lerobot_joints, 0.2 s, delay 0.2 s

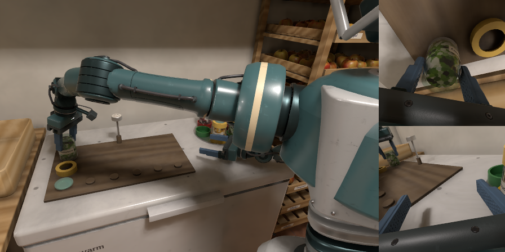R joints 56 -16 -105 64 -97 -12 -20, 340 363 47, 11 99 -10, 99 -11 0, 108. L joints 65 109 -95 57 105 -62 -138, 116 821 70, -1 21 -98, -100 -9 0, 57. Torso joints 407. Base. Camera -413 219 506, 85 25 -45, 31 -95 5
{"right_j1.pos": 56.5, "right_j2.pos": -15.9, "right_j3.pos": -104.9, "right_j4.pos": 63.7, "right_j5.pos": -97.2, "right_j6.pos": -12.2, "right_j7.pos": -19.9, "right_grip.pos": 98, "left_j1.pos": 64.8, "left_j2.pos": 108.7, "left_j3.pos": -95.0, "left_j4.pos": 56.6, "left_j5.pos": 105.4, "left_j6.pos": -61.7, "left_j7.pos": -138.3, "left_grip.pos": 52, "t1.pos": 406.7, "forward.pos": 0.0, "left.pos": 0.0, "turn_left.pos": 0.0}

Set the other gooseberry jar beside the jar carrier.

{"right_j1.pos": 56.5, "right_j2.pos": -15.8, "right_j3.pos": -104.9, "right_j4.pos": 63.8, "right_j5.pos": -97.2, "right_j6.pos": -12.2, "right_j7.pos": -19.9, "right_grip.pos": 98, "left_j1.pos": 60.1, "left_j2.pos": 114.1, "left_j3.pos": -84.7, "left_j4.pos": 68.7, "left_j5.pos": 99.3, "left_j6.pos": -67.5, "left_j7.pos": -121.6, "left_grip.pos": 43, "t1.pos": 406.8, "forward.pos": -0.2, "left.pos": 0.0, "turn_left.pos": 0.0}
